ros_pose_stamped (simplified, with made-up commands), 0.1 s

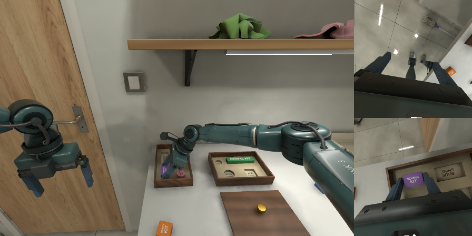R 570 -85 34, 12 51 -85, 98 -18 3, 53. L 457 202 162, -1 0 -100, 0 -100 0, 110. Base. Camera 118 -22 510, 86 -21 -46, -24 -97 0
right_pose: {position: {x: 0.5703, y: -0.0848, z: 0.0342}, orientation: {x: -0.737, y: -0.618, z: -0.218, w: 0.165}}
right_gripper: {position: 0.0534}
left_pose: {position: {x: 0.4569, y: 0.2021, z: 0.1618}, orientation: {x: 1.000, y: 0.000, z: -0.004, w: 0.000}}
left_gripper: {position: 0.1100}
base: {forward: 0.0000, left: 0.0000, turn_left: 0.000}

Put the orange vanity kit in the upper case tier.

right_pose: {position: {x: 0.5693, y: -0.0845, z: 0.0612}, orientation: {x: -0.736, y: -0.619, z: -0.219, w: 0.165}}
left_pose: {position: {x: 0.4568, y: 0.2019, z: 0.1618}, orientation: {x: 1.000, y: 0.000, z: -0.004, w: 0.000}}
base: {forward: -0.0001, left: 0.0000, turn_left: 0.000}
